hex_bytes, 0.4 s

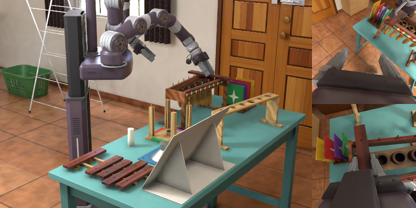R 299 703 2594, 53 74 -41, -60 -1 -80, 39. L -21 668 2814, 75 65 -7, -6 -4 -100, 94. Base. Camera 926, 0 32 95, 100 0 0

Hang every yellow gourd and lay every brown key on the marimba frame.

8038007F58008008006C0800800800800800800000800800800
